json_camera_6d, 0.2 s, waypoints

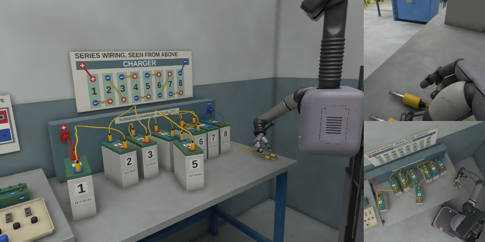R 442 161 1327, 41 80 -44, -84 15 -52, 27, tips 13 12 104, 13 67 106, 5 36 62, -8 34 56. Base. Camera 503, -4 -97 -22
{"arm": {"position": [0.442, 0.161, 1.327], "rotation": [0.348, -0.581, -0.736, -0.843, 0.150, -0.517], "gripper": 0.027, "thumb": [0.013, 0.012, 0.104], "index": [0.013, 0.067, 0.106], "middle": [0.005, 0.036, 0.062], "ring": [-0.008, 0.034, 0.056]}, "base": [0.000, 0.000, 0.000]}

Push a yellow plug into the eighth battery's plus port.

{"arm": {"position": [0.439, 0.174, 1.321], "rotation": [0.358, -0.573, -0.737, -0.836, 0.156, -0.527], "gripper": 0.020, "thumb": [0.013, 0.017, 0.104], "index": [0.013, 0.062, 0.106], "middle": [0.005, 0.036, 0.062], "ring": [-0.008, 0.034, 0.055]}, "base": [0.000, 0.000, 0.000]}
